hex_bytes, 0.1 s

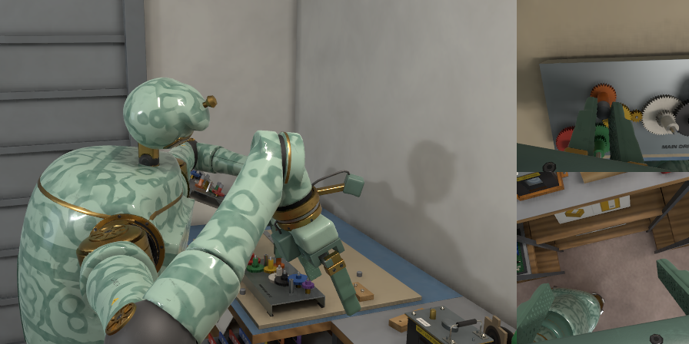R 104 364 792, 39 91 14, 34 0 -94, 110. L 55 589 1499, 1 100 1, 9 1 -100, 14. Base. Camera 680, 0 24 97, 100 0 0

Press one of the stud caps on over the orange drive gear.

8008008008008008000008017FF7E18047F9804C7D800800800
